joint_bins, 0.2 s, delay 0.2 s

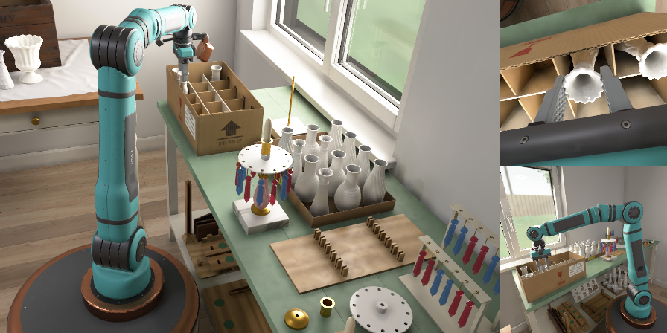R joints -47 5 97 0 78 57, 506 473 171, 0 0 -100, 18 98 0, 41. Base. Camera -269 -1169 962, 47 69 -55, 85 -53 6

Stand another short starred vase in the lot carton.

128 128 129 128 127 128 73 128 128 128
